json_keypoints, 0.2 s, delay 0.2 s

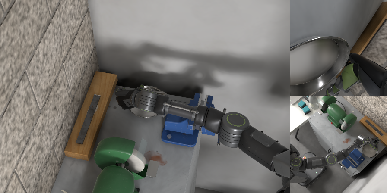R 679 -466 939, 16 -89 -42, 79 37 -49, 59, tips 16 -2 113, 15 97 110, 6 50 70, -12 46 64, -26 44 58. Camera 305 592 2421, 17 -57 -80, -97 -24 -3
{"arm": {"points": [660.1, -359.3, 989.9, 647.9, -481.2, 958.9, 710.4, -451.7, 919.8], "thumb": [16.1, -2.0, 113.3], "index": [15.4, 97.4, 109.6], "middle": [6.2, 49.7, 70.5], "ring": [-11.8, 46.4, 64.0], "little": [-26.2, 43.5, 58.4]}}

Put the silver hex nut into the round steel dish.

{"arm": {"points": [661.0, -351.4, 986.8, 647.6, -474.3, 957.8, 712.3, -443.1, 915.4], "index": [22.6, 105.5, 107.6], "ring": [-11.8, 46.5, 64.0], "little": [-26.3, 43.6, 59.2]}}
